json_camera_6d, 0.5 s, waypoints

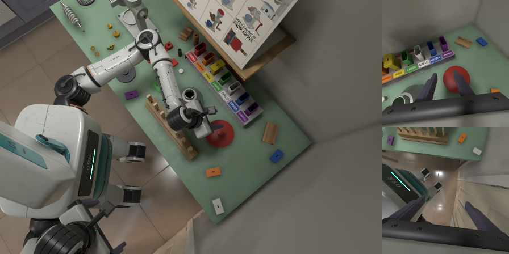R -232 272 691, 0 23 97, 59 78 -18, 128. L 103 -31 981, 53 -3 84, 38 90 -21, 52. Camera 1063, 0 -23 -97
{"right": {"position": [-0.232, 0.272, 0.691], "rotation": [0.804, -0.578, 0.136, 0.594, 0.783, -0.184], "gripper": 0.128}, "left": {"position": [0.103, -0.031, 0.981], "rotation": [0.756, -0.431, -0.492, 0.377, 0.902, -0.211], "gripper": 0.052}}

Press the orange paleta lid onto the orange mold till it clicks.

{"right": {"position": [-0.232, 0.272, 0.691], "rotation": [0.805, -0.577, 0.136, 0.593, 0.784, -0.183], "gripper": 0.128}, "left": {"position": [0.093, 0.175, 0.986], "rotation": [0.807, -0.274, -0.524, 0.178, 0.958, -0.227], "gripper": 0.052}}
